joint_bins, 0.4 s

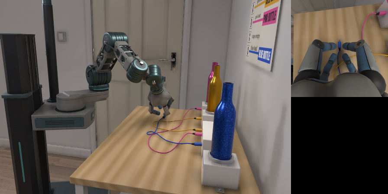R joints -30 92 40 91 -65 54 65, 534 -91 53, 29 56 -78, 36 -82 -45, 32, tips 0 -26 157, 26 0 157, 0 25 157, -25 0 157. Torso joints 480. Base. Camera 298 -1216 409, 12 96 -24, 99 -12 2

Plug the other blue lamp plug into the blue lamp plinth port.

114 128 137 132 145 114 118 48 128 130 128 126 128 128 128 126 128 130 128 128 128 128 128 128
